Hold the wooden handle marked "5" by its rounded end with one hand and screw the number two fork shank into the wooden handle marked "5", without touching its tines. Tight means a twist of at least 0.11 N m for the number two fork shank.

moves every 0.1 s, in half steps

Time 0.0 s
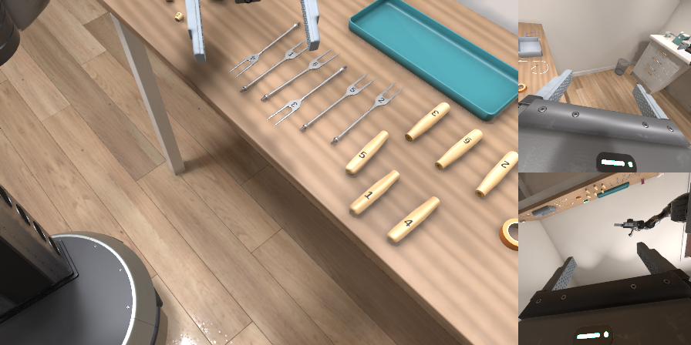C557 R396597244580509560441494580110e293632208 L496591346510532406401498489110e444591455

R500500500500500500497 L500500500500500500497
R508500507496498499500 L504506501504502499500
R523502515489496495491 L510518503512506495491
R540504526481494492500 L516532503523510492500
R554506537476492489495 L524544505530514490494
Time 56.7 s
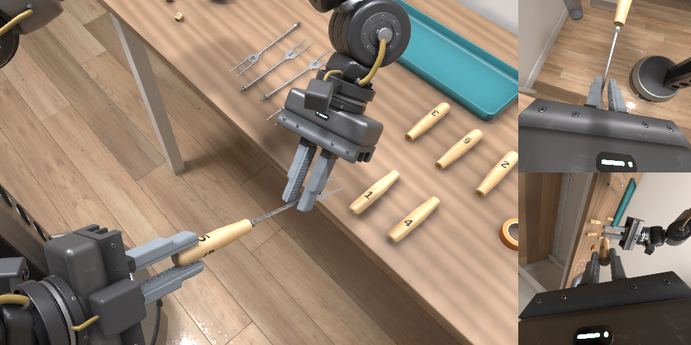C557 R479611300565547559490428569019e373576238 L505632323462572441427515566014e487568411

R499498498423444429500 L496498499525518522500
R498500499423444429500 L496500499525520522500
R498498499422442427500 L498500501527520522500
R500500500422442427500 L497500503527518522500
R500500500420442426500e501458525 L498498501527518522500
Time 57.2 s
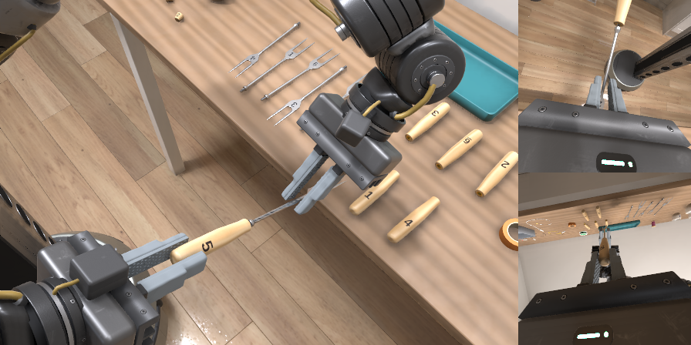C557 R479611300565547559428514568019e372566241 L505632324439572467440484578014e491554385

R500500500419442428500 L498500501524518524486
R498498501421442429500 L498500501524518524500
R500498500454466457500e501492504
R500500500510508507500 L498500499497498497500
R498500501558542551500 L498498499480486482500
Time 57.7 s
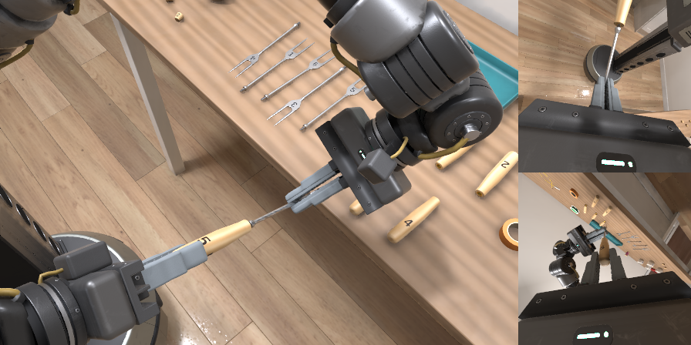C557 R479612299565547559429565527019e372561245 L504632323427567484451466580004e492553366

R497498503578556569500 L499498502474482476500
R499496504580558574500 L500498500474480476500
R502498501580558574500 L502500499475480478500
R501500498580560574500 L504500495473480478500
R500500500581558572500 L503500497476482476500e481540607
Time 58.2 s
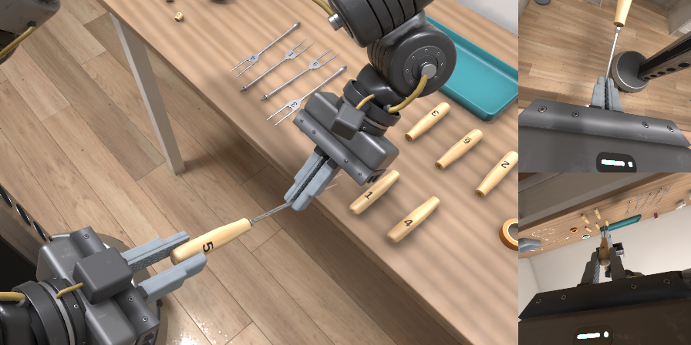C557 R479611300565547559441482579019e372571239 L505632323446573458435495575004e490557395

R498500499579558571500 L501500498475480478500
R498498499580558574500 L501500498473480478500e476558597
R500498500578558573500e503530497 L501500498473480478500
R500500500576556568500 L501500498475482478500e470540574
R500500500574556568500 L501500498477484479500
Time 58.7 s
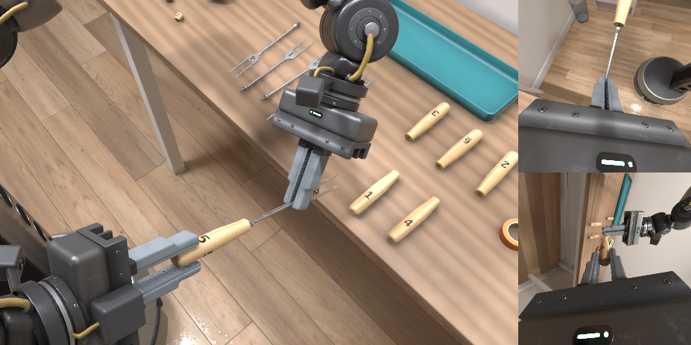C557 R479611300565548559510417555019e373581238 L505632323468570436425523562004e484570418

R498498499578556569500 L501500498477482479500
R498498499579558571500 L499500498476480476500
R500500500581558572500 L500498500476480476500
R501498502581560572500 L499498502476480476500
R500500500581560572500 L499500502476482476500
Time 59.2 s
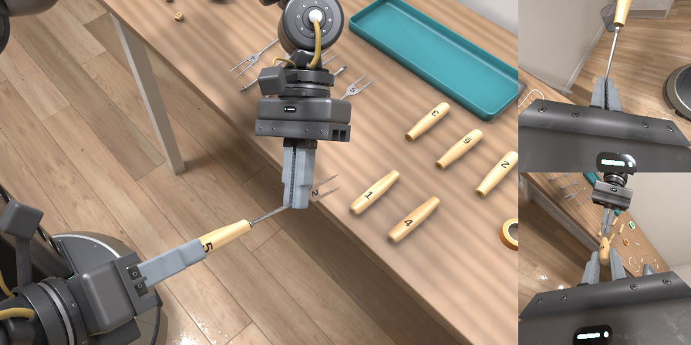C557 R479611300565548559566426488019e376591239 L505632322489560421424547545004e475569429

R500500500579560571500 L500498500474482476500
R501500498580558569500e511536512 L500498500474482476500
R500500500580558569500 L500498500473482478500
R501500498581560572500 L500498500473482478500
R502498501581560572500 L500496500474484476500
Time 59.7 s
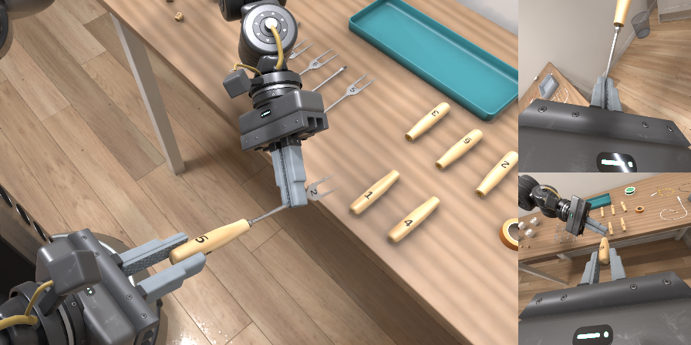C557 R479611300565548559562512423019e378600243 L505632322516538409431570518004e471571434

R500500500581560572500 L499498502476482476500
R501500498570550560500 L499498502478484481500
R501500498542530535500 L500498500487492488500
R501500498515512513500
hold
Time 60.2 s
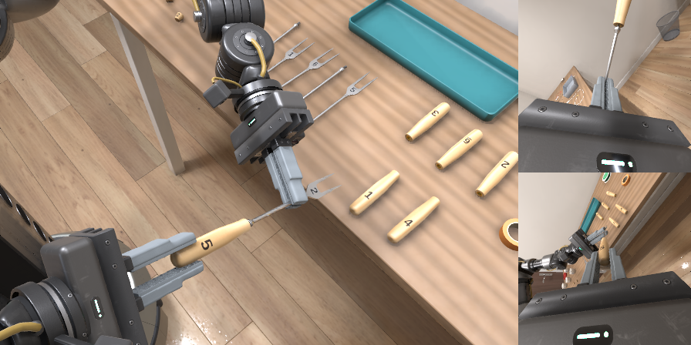C557 R479612300565547559520565427019e380605247 L506631323529523407441580501004e472576434

hold
L498500501
R500498500500500500500
R500498500488492490500 L498500499503504503510
R500498500461472463500 L498500499511510512500
R500498500435454439500 L497502497520516518500
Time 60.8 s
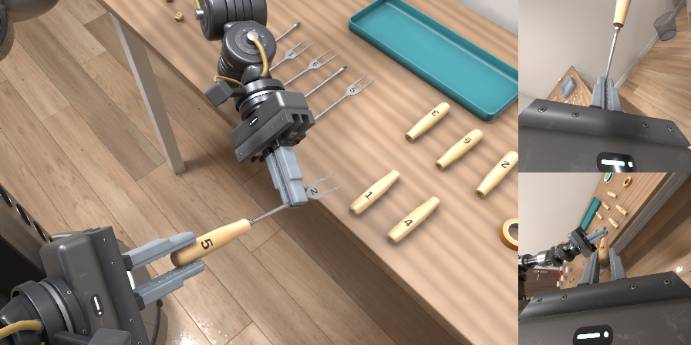C557 R479612300565547559530555422019e380604247 L506632322526526407438578505008e472575434

R498498499423444429500 L496502499525518522500
R498498499421442429500 L498502499526518524500
R498498499420440426500e486464477 L500500500526520524500
R500500500420442426500 L500502500527520522500
R500500500420442426500 L500500500527518522500
